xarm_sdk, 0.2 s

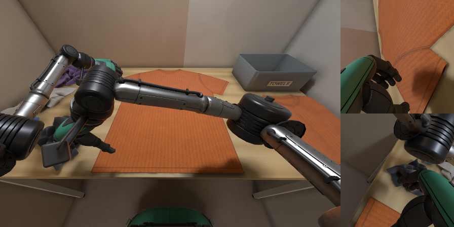R 326 225 98, -3 2 -100, 2 100 2, 96, tips 15 -12 123, 21 106 124, 4 106 125, -13 107 122, -28 104 102. L 767 320 61, 55 16 -82, -27 96 1, 40, tips 15 -19 124, 21 -74 125, 4 -74 125, -12 -75 122, -27 -77 109. Base. Head 0 34. Camera 187 0 402, 67 0 -74, 0 -100 0
right.set_servo_cartesian([326.5, 224.8, 98.3, 178.9, -1.5, 179.1])
right.set_gripper_position(850)
right.move_thumb(14.9, -12.1, 123.1)
right.move_index(21.1, 105.7, 124.2)
right.move_middle(3.9, 106.3, 125.3)
right.move_ring(-12.5, 106.7, 121.6)
right.move_little(-28.2, 104.4, 102.2)
left.set_servo_cartesian([766.5, 319.6, 61.3, 179.5, 35.1, -164.7])
left.set_gripper_position(353)
left.move_thumb(14.8, -19.4, 124.2)
left.move_index(20.9, -74.4, 125.2)
left.move_middle(4.2, -74.2, 124.9)
left.move_ring(-12.4, -75.0, 121.7)
left.move_little(-27.2, -77.2, 109.3)
base.move(0.0, 0.0, 0.0)
head.move(-0.1, 34.5)

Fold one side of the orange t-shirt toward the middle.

right.set_servo_cartesian([317.2, 230.8, 93.9, 179.4, 0.0, 181.1])
right.move_thumb(14.9, -12.0, 123.1)
left.set_servo_cartesian([766.4, 319.3, 61.0, 179.5, 35.1, -164.7])
left.set_gripper_position(355)
left.move_thumb(14.8, -19.1, 124.3)
left.move_index(20.9, -74.5, 125.1)
left.move_middle(4.1, -74.0, 124.8)
left.move_ring(-12.4, -74.9, 121.7)
left.move_little(-27.2, -77.1, 109.3)
base.move(0.1, -0.2, 0.0)
